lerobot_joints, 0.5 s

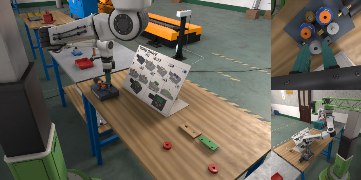R joints -150 76 110 99 -72 -73 54, 271 413 109, -1 0 -100, 14 99 0, 29. Torso joints 595. Base. Camera 205 -677 695, 18 83 -52, 98 -21 0
{"j1.pos": -150.3, "j2.pos": 76.0, "j3.pos": 110.5, "j4.pos": 98.7, "j5.pos": -71.7, "j6.pos": -72.7, "j7.pos": 54.1, "grip.pos": 30, "t1.pos": 594.5, "forward.pos": 0.0, "left.pos": 0.0, "turn_left.pos": 0.0}

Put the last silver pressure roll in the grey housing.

{"j1.pos": -149.7, "j2.pos": 74.7, "j3.pos": 111.2, "j4.pos": 97.0, "j5.pos": -71.0, "j6.pos": -72.3, "j7.pos": 54.1, "grip.pos": 0, "t1.pos": 594.5, "forward.pos": 0.0, "left.pos": 0.0, "turn_left.pos": 0.0}
